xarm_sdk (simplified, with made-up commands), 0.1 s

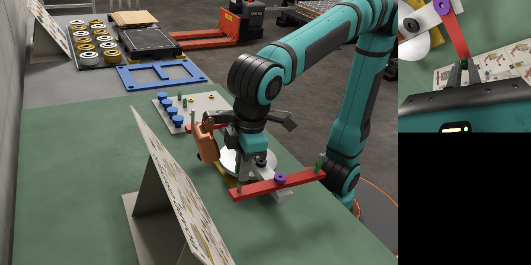R 609 208 147, 0 0 -100, 16 99 0, 16. Base. Camera 942 716 632, -34 -77 -54, -92 38 4
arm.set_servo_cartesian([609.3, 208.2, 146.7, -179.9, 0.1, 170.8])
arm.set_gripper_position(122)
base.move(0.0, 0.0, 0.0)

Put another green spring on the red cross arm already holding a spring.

arm.set_servo_cartesian([609.2, 207.9, 117.1, -179.9, 0.2, 170.8])
arm.set_gripper_position(84)
